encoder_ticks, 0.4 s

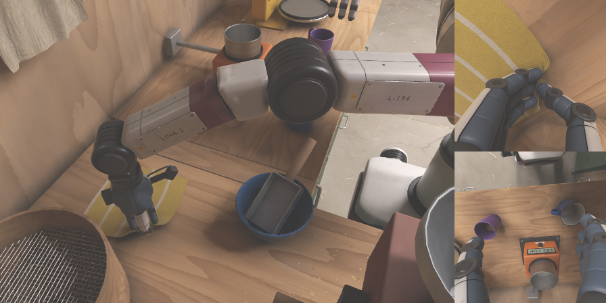R joints 156 29 70 116 -48 -80 -15, 434 -82 296, 0 0 -100, 0 100 0, 126, tips 0 -75 145, 23 74 147, 0 74 147, -23 74 147. L joints 120 25 -9 39 5 -63 -70, 694 527 24, 1 -1 -100, -74 67 -2, 1, tips 0 18 144, 23 6 144, 0 -1 146, -23 4 145. Torso joints 129. Camera 334 828 689, 30 -61 -73, -91 -41 -3
3823,2377,2849,3363,1505,1136,1879,126,0,-75,145,23,74,147,0,74,147,-23,74,147,3411,2334,1944,2493,2101,1331,1246,1,0,18,144,23,6,144,0,-1,146,-23,4,145,129

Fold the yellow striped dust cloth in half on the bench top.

3822,2377,2848,3363,1505,1137,1878,126,0,-75,145,23,74,147,0,74,147,-23,74,147,3469,2327,1931,2550,2075,1332,1057,0,0,9,141,23,6,144,0,6,143,-23,6,144,130
